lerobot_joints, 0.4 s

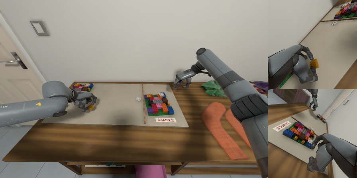R joints 71 48 -40 46 105 -95 -74, 678 -290 112, 0 1 -100, 5 100 1, 16, tips 17 23 108, 26 69 109, 6 44 75, -13 40 66. L joints 55 108 -68 138 63 -40 49, 503 287 78, 0 1 -100, -97 24 0, 14, tips 17 -25 108, 26 -66 109, 6 -45 65, -13 -42 58. Torso joints 537. Base. Head 3 38. Camera 136 4 505, 79 4 -61, 5 -100 0
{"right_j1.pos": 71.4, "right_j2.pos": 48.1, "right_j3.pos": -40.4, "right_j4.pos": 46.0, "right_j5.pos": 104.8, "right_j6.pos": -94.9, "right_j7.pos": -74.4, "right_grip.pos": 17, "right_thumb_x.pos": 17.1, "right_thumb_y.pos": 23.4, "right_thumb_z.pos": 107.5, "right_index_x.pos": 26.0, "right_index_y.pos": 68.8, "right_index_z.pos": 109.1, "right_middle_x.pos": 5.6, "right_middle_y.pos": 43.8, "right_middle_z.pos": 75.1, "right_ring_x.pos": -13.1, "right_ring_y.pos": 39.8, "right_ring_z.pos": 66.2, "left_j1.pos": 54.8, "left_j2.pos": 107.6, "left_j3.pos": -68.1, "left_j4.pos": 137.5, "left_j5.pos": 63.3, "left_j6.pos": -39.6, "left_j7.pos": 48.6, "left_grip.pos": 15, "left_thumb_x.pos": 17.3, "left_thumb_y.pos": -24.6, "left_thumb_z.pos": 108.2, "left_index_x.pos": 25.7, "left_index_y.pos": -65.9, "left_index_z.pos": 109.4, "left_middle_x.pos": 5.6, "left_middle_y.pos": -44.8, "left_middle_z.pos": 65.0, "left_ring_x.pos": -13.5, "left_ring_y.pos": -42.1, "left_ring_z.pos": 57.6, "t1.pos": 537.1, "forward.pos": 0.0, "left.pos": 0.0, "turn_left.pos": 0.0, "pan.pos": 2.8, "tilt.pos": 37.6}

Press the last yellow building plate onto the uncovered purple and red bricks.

{"right_j1.pos": 71.0, "right_j2.pos": 47.6, "right_j3.pos": -40.7, "right_j4.pos": 44.6, "right_j5.pos": 104.2, "right_j6.pos": -94.6, "right_j7.pos": -76.0, "right_grip.pos": 17, "right_thumb_x.pos": 16.8, "right_thumb_y.pos": 23.1, "right_thumb_z.pos": 107.5, "right_index_x.pos": 25.7, "right_index_y.pos": 68.9, "right_index_z.pos": 109.1, "right_middle_x.pos": 5.6, "right_middle_y.pos": 44.2, "right_middle_z.pos": 74.6, "right_ring_x.pos": -13.2, "right_ring_y.pos": 39.8, "right_ring_z.pos": 66.9, "left_j1.pos": 63.1, "left_j2.pos": 88.3, "left_j3.pos": -72.5, "left_j4.pos": 139.2, "left_j5.pos": 48.4, "left_j6.pos": -60.8, "left_j7.pos": 74.5, "left_grip.pos": 0, "left_thumb_x.pos": 17.3, "left_thumb_y.pos": -28.5, "left_thumb_z.pos": 106.8, "left_index_x.pos": 24.7, "left_index_y.pos": -60.5, "left_index_z.pos": 107.2, "left_middle_x.pos": 5.6, "left_middle_y.pos": -44.8, "left_middle_z.pos": 64.9, "left_ring_x.pos": -13.3, "left_ring_y.pos": -42.1, "left_ring_z.pos": 57.5, "t1.pos": 537.0, "forward.pos": 0.0, "left.pos": 0.0, "turn_left.pos": 0.0, "pan.pos": 2.8, "tilt.pos": 37.6}
